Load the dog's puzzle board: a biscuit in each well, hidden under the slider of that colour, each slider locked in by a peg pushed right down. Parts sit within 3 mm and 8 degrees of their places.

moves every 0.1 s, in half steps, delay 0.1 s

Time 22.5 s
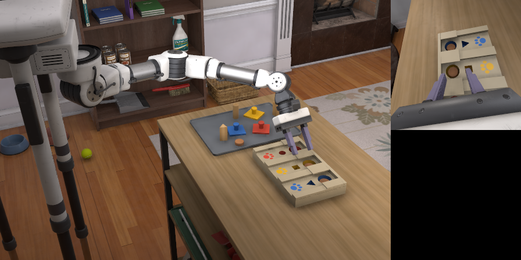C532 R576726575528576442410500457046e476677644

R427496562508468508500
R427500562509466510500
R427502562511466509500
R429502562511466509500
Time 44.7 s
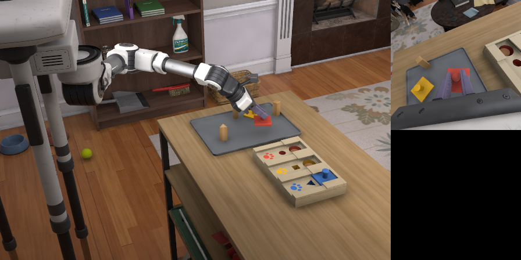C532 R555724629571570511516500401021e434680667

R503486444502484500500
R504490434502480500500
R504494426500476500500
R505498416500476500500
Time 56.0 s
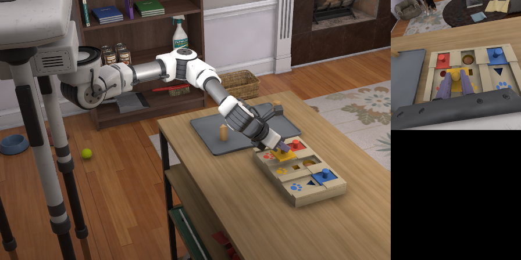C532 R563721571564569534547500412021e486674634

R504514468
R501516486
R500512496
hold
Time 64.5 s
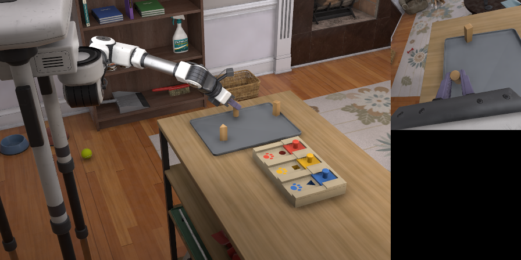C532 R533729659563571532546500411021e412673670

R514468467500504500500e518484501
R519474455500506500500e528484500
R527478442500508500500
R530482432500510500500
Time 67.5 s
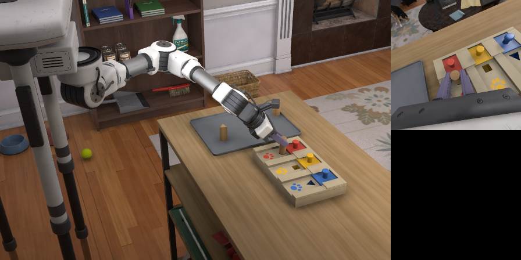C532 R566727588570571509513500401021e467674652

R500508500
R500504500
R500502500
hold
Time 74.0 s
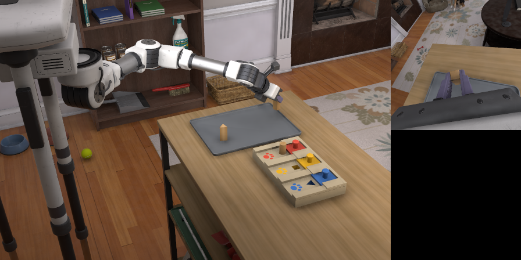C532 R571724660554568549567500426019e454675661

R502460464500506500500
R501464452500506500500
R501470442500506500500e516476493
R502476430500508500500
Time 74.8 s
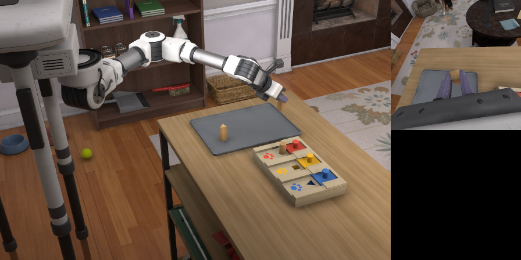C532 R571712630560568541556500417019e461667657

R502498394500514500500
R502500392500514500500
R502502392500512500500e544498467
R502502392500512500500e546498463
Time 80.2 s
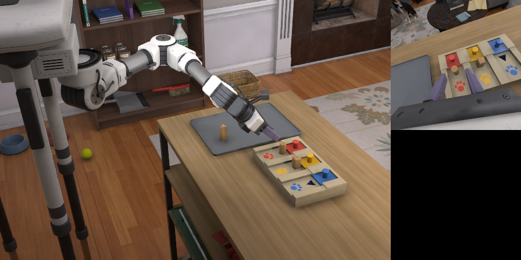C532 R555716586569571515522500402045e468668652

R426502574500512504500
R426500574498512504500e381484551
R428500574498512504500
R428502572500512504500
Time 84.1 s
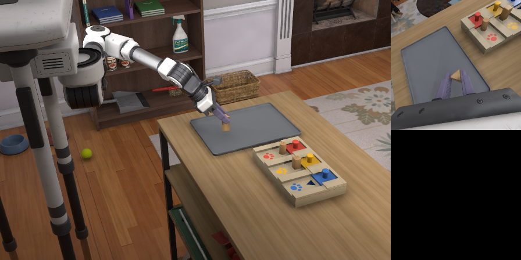C532 R522720619566575501502500400022e411663670

R543472449500504500500
R549478441500504500500
R552484435500506500500
R558490429500506498500e599494476
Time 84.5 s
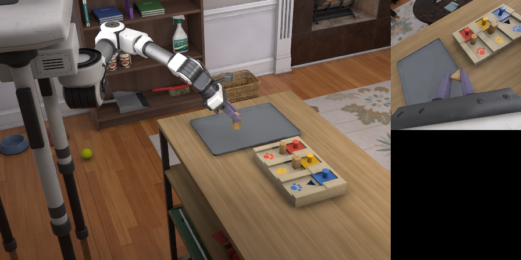C532 R531714608565576499498500400022e426661669

R564494422500506498500
R565498418500506500500
R565500418500508500500
R565500418500508498500
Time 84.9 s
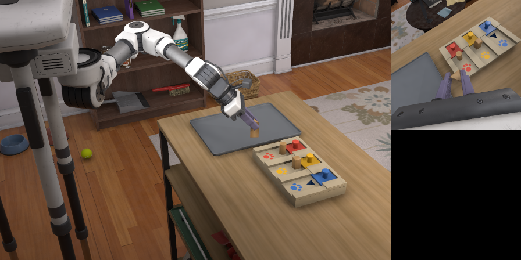C532 R545712591565576496494500400022e449660663

R565500418500506498500
R565500418500506500500e585498441
R566500420500508500500
R566504420500508498500
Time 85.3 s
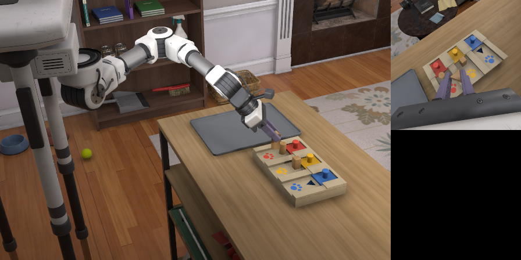C532 R559712572565576492489500401022e469661651

R564510420500506498500
R558514429500504498500
R549520441500504500500
R537528454500504500500
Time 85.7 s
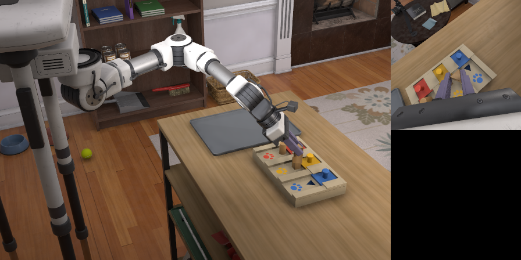C532 R573714555565575489484500401022e484664636

R528532466
R517532481500502498500
R506528494
R502518500
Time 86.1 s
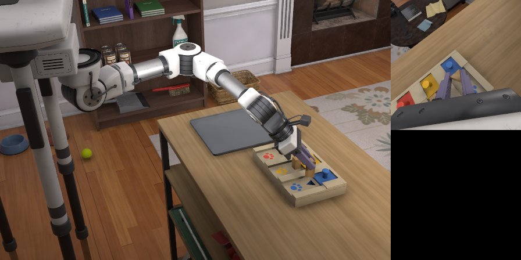C532 R579721547565575488482500402022e490668628

hold
hold
hold
hold
R502506500
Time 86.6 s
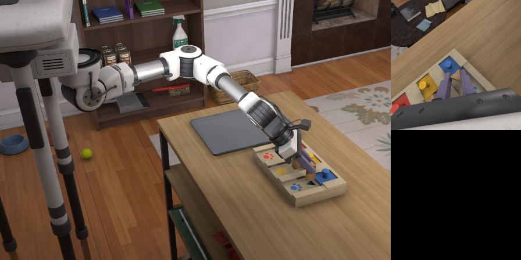C532 R580723547565575488482500402022e490669628

R506512498500500502500
R506514498
R502512498
R500510500
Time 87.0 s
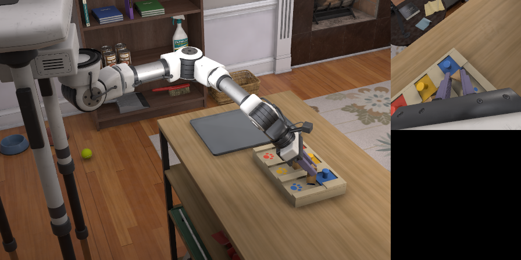C532 R581726547564576488482500402022e490671627

R500510500
R500510500
R500510500
hold
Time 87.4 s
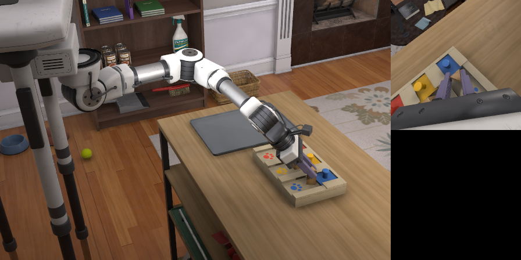C532 R581728547564576488482500402022e490672627

hold
hold
R498508500
R498516500e498502502
R500518500
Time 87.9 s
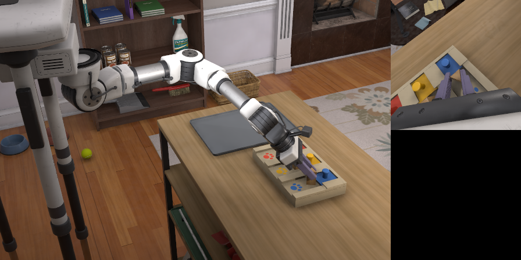C532 R581729547564576488482500402022e490673627

R500514500500500500513
R500508500
R500504500
hold
hold
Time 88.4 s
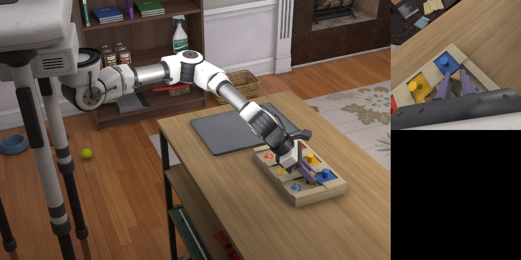C532 R581732547565575488482500402022e490674627

hold
hold
hold
hold
hold
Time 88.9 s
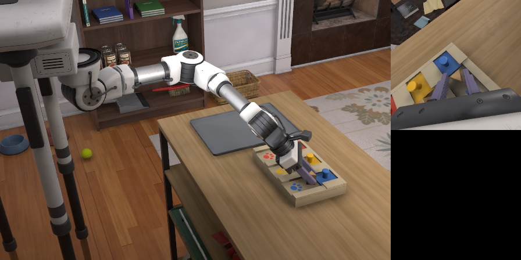C532 R581732547564576488482500402035e490674627

R500482500
R500462500
R500448500
R500446502500500502540
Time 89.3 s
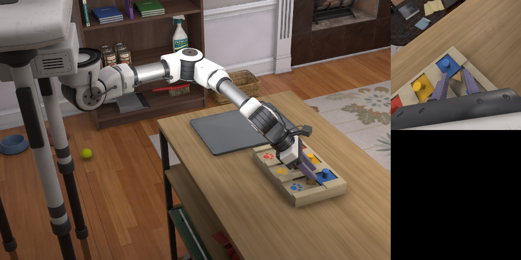C532 R581727547564575488482500402035e490672627

R496450506500500500540
R489454511500500498540
R477452521500500498540
R468446532500500496540
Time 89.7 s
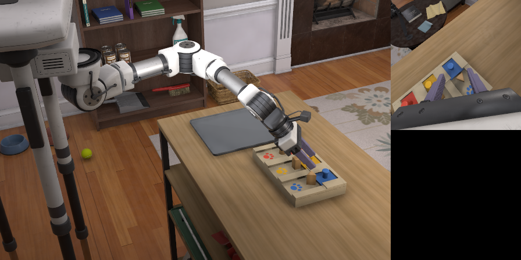C532 R579716548565575488482500402060e489666629

R458442540498500494540e461464548
R452438545498500494529
R456444543500500494500
R462452536
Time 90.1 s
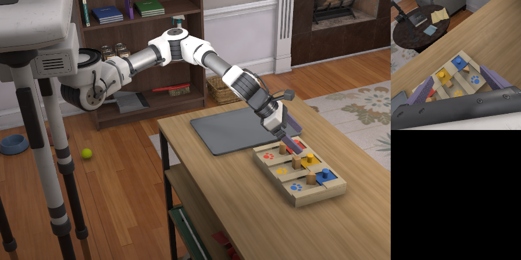C532 R569703557568572487482500402110e481659639

R473466526500500498500
R483478517
R492488508
hold
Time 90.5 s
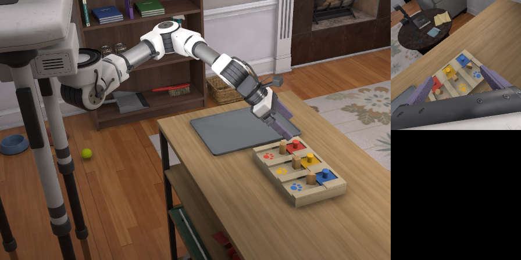C532 R564696563569571487482500402110e474655646

hold
R500500500
hold
hold
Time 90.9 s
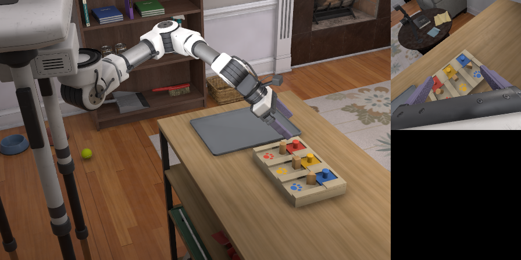C532 R564696563569571487482500402110e473654646

hold
hold
hold
hold
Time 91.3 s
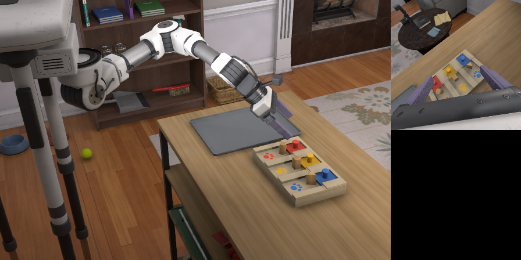C532 R564696563569571487482500402110e473654646

done
